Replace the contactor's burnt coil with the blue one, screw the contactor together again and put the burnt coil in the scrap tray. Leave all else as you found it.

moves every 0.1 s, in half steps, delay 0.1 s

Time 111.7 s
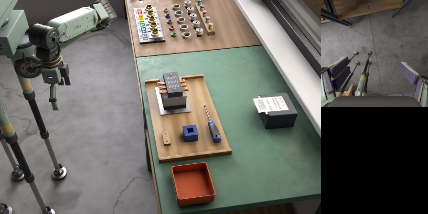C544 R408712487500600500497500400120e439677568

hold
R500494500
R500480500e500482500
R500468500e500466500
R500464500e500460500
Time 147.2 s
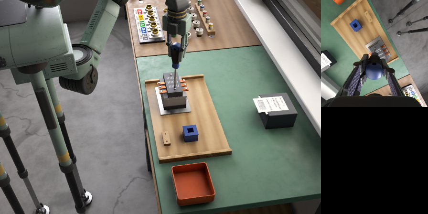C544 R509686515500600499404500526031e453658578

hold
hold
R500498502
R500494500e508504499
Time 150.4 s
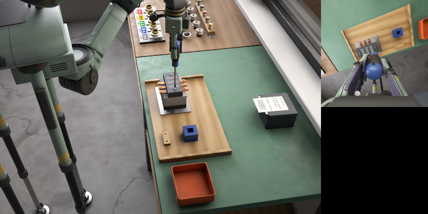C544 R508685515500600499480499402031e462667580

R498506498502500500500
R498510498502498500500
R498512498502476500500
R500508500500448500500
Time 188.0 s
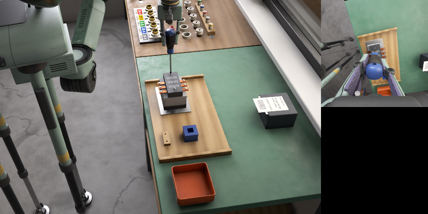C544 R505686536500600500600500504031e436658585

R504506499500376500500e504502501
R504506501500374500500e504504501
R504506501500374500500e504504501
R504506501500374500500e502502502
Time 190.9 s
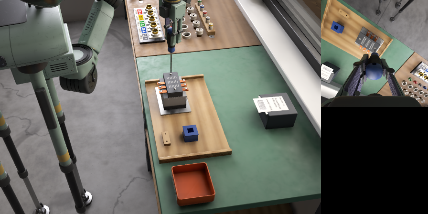C544 R506684537500600500444500583031e445667588

R498500498500624500500e498498500
R498500498500624500500e498498500
R496500499500626500500e498500500
R496500499500624500500e496500501
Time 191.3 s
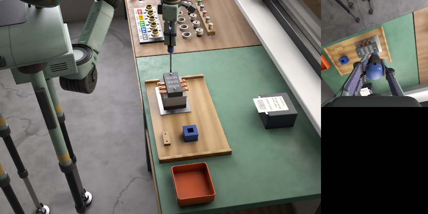C544 R506685536500600500530500596031e445666588

R496500501500624500500e496500501
R498498502500624500500e496498501
R498500502500624500500e496500501
R500500502500626500500e496500501
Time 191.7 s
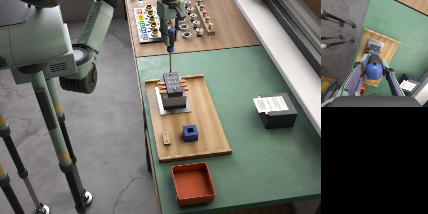C544 R505684536500600500597500526031e444666588

R499500504500624500500e496500501
R499498504500624500500e498500502
R500500502500624500500e498500500
R500500502500626500500e498500500
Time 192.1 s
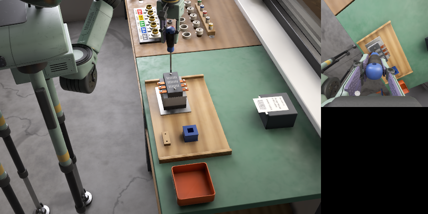C544 R505685537500600500587500450031e444667588

R502500502500626500500e498498500
R502498502500616500500e500498500
R502500502500572500500e500500500
R500500500500530500500
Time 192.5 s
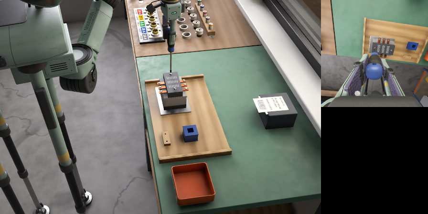C544 R505685537500600500509500400031e444667588

hold
hold
R500506500
R500512498502494498500
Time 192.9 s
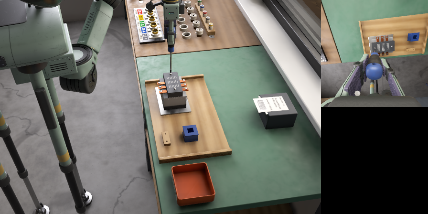C544 R505685537500600500503500400031e444667588

R498512498502474498500
R498508500500448500500
R500506500500416500500
R500506498500390500500e466462484
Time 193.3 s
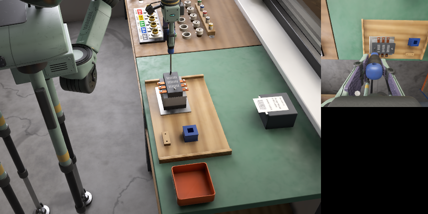C544 R505686537500600500521500402031e441665588

R501506496502376500500e481476488
R501506496500374500500e487484490
R502506498500372500500e491490493
R502506498500376500500e498496498
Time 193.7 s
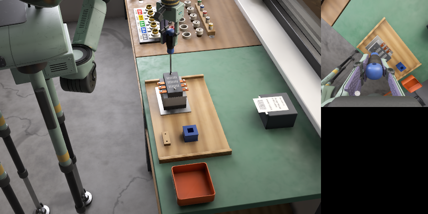C544 R505686536500600501587500450031e436659585

R502506498500374500500e504500501
R502506498500374500500e504502502
R504506501500374500500e504504501
R504506501498376500500e502504500
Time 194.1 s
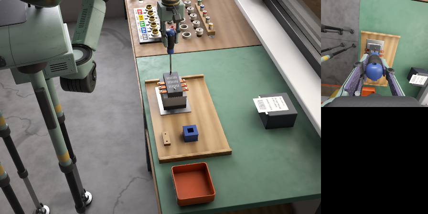C544 R505686536500600501589500546031e437658584

R504504501498372500500e502504502
R504504501500374500500e502502502
R504504502500372500500e500502502
R502504502498372500500e498502502
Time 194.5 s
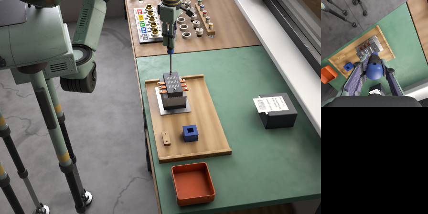C544 R506686536500600500530500595031e437658584

R501504504498376500500e498502504
R502504502500372500500e498502504
R502504502500374500500e498502502
R502504502500376500500e498504502
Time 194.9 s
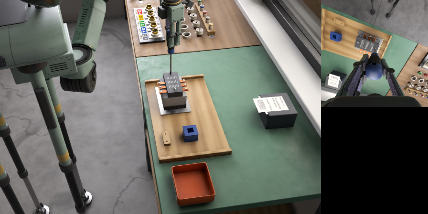C544 R506686536500600500434500576031e436658584

R499504504498376500500e498504504
R499504504500384500500e496502503
R500504502500424500500
R500504500500470500500e500502502
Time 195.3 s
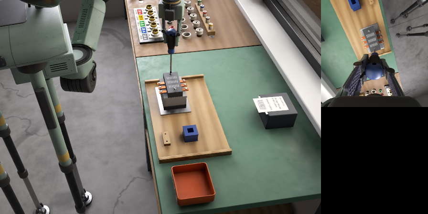C544 R506686537500600499400500509031e436658585

hold
hold
R502498500
R502494500
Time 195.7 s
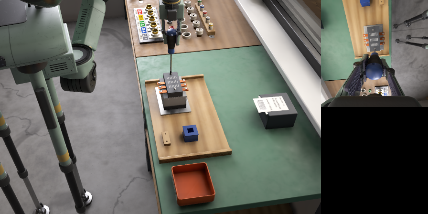C544 R506686537500600500400500496031e436658585

R500490500
R500490498500504498500e508504501
R500494498500526500500
R502498498500552500500
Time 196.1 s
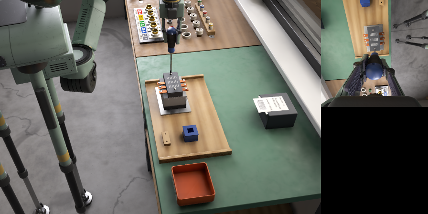C544 R506684537501600500400501499031e438659585

R500500498500584500500
R500500498500608500500e542544515
R500502498502622500500e527526508
R500500498502624500500e510506499
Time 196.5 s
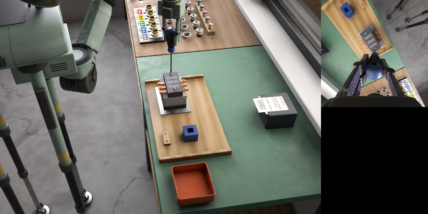C544 R506684537500600499419501559031e445667588

R498498498500626500500e500498498
R498500498500624500500e500498500
R498500498500622500500e498498500
R496500498500626500500e498498500
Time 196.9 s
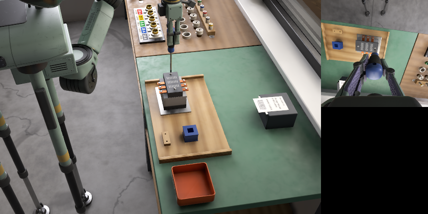C544 R506684536500600499484500599031e445667588

R496500499500624500500e498498500
R496500499500624500500e498498500
R498500502500624500500e498498500
R498500502500624500500e496498499
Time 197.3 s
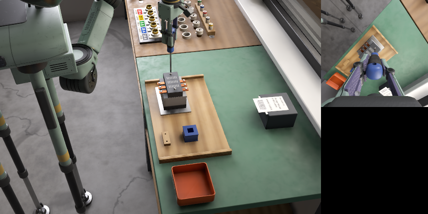C544 R505685536500600500568500573031e445666588

R498498502500626500500e496498499
R498500502502624500500e498498500
R500500502502626500500e498498500
R500500502500624500500e498500502
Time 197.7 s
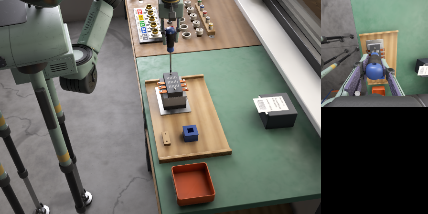C544 R505684536500600501598500481031e444666588

R499498504500622500500e496502501
R499498504500626500500e498502502
R502500502500624500500e498500500
R502500500500614500500e500500500
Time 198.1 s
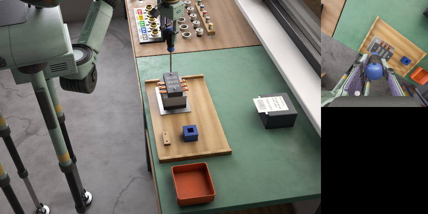C544 R505684537500600501556500417031e444666588

R500500500500576500500e500500500
R500500500500530500500
hold
hold
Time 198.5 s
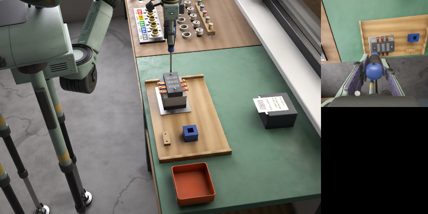C544 R505684537500600500504500400031e444666588

R500504502500500500500
R500510502500498500500
R500512500500476500500
R500508500500448500500
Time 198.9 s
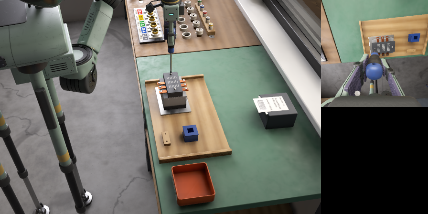C544 R505686537500600500506500400031e444667588

R498506498502414500500e456452482
R498506498500390500500e453448476
R500506498500378500500e472468482
R500506498500376502500e495492493
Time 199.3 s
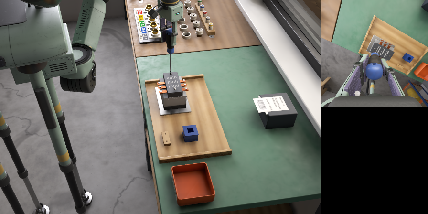C544 R504686537501600500565500424031e436659585

R502506498500374502500e502500500
R500504498500372500500e502500500
R502504498500374500500e504502501
R502504498500374500500e504502501
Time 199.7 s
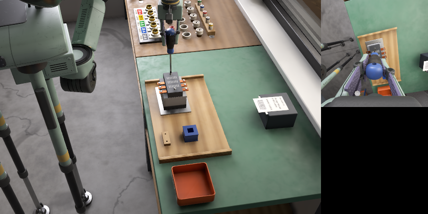C544 R505686536500600500600500503031e436658584

R502504498500374500500e504502501
R502504498500376500500e504502501
R504504501500374500500e504502501
R504504501500374500500e504502502
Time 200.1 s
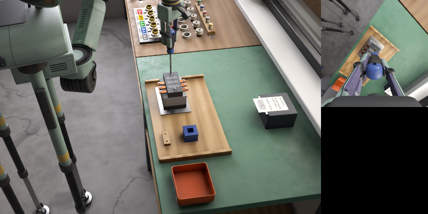C544 R505686536500600500551500586031e436658584

R504504502500372500500e502502502
R504504502500374500500e500502502
R504504502500374500500e500504502
R502504502500376500500e500502502
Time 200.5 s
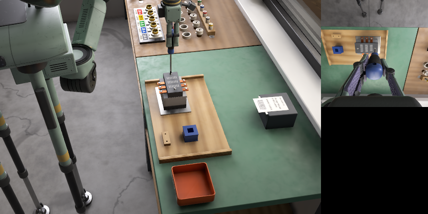C544 R506686536500600500474500597031e437658584

R502504502500376500500e498502502
R501504504500374500500e496502501
R501504504500374500500e498502502
R499504504500384500500e498502504
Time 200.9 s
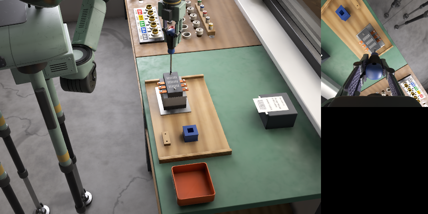C544 R506686537500600500408500540031e437658584

R500504502500426500500
R500504500500470500500e498502502
hold
hold
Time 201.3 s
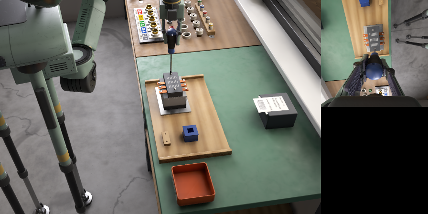C544 R506686537500600500400500496031e436658584

R500498500
R500492500
R500490500e506502499
R500492500500504500500e508506501
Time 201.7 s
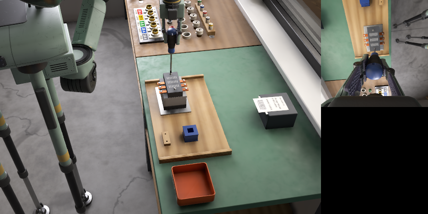C544 R506685537500600500400500496031e437658584

R502496500500526500500e515514508
R500498498500552500500
R500498498500586500500
R500500498500608500500e540542515
